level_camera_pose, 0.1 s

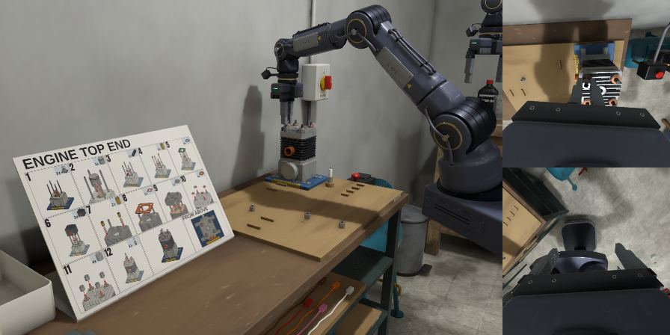R 726 88 1335, 0 100 0, 96 0 29, 110. L 116 225 1374, 0 100 -1, 70 1 71, 13. Base. Camera 1298, 0 27 96, 100 0 0
R681522584500600500596500529110 L529556594500600499570501571013 B500500500

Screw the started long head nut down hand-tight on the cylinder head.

L529556594500600500596500527000
